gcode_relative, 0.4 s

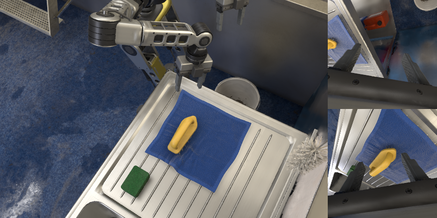R 359 -353 1060, -3 -36 -93, 69 67 -28, 73. L 385 -63 1087, 12 -34 -93, 56 80 -22, 82. Camera 621 -852 2026, -28 35 -89, 88 47 -8

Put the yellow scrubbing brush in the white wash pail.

T1 G91 G1 X17.6 Y-6.5 Z-3.7 A-6.9 B-6.3 C-13.4 S65.0
T2 G91 G1 X-4.6 Y2.9 Z-3.2 A-4.6 B-7.7 C-9.5 S73.6
